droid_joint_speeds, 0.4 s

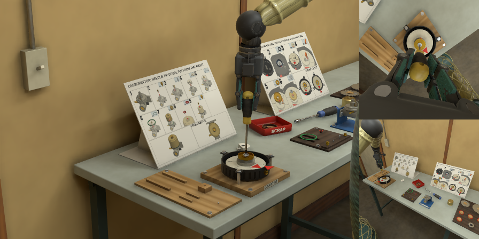R joints 143 35 40 121 -57 -61 -60, 613 -150 252, 1 1 -100, -88 -47 -1, 31. Torso joints 655. Camera -315 1297 809, 60 -73 -34, -77 -63 -1

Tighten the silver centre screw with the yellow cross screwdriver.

[0.21, -0.31, -0.35, -0.04, 0.35, 0.29, 1.80, 1.00, -0.001]
